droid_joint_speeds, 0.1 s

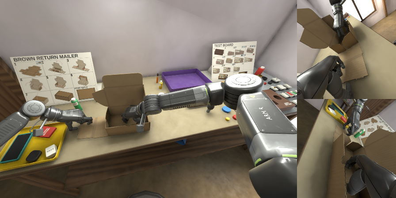R joints 93 32 -109 105 56 -38 29, 485 -27 18, 15 -6 -99, 51 86 3, 49, tips 14 19 123, 23 83 125, 6 83 125, -10 40 65, -21 39 58. L joints 61 50 -62 79 106 -63 -65, 523 237 5, 6 -9 -99, -20 97 -10, 32, tips 15 -15 107, 16 -79 108, 6 -44 74, -10 -40 66, -21 -39 60. Torso joints 249. Base. Camera 113 -18 541, 70 -18 -69, -23 -97 2

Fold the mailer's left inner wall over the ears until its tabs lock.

[0.00, 0.00, 0.00, 0.00, 0.00, 0.00, 0.00, 0.40, 0.000, 0.000, 0.000, 0.000, 0.000, 0.000, 0.000, 0.000, 0.000, 0.000, 0.000, 0.000, 0.000, 0.000, 0.000, -0.01, -0.07, -0.02, 0.00, -0.05, 0.05, 0.05, 0.67, 0.000, 0.000, 0.000, 0.000, 0.000, 0.000, 0.000, 0.000, 0.000, 0.000, 0.000, 0.000, 0.000, 0.000, 0.000, 0.000, 0.000, 0.000, 0.00]
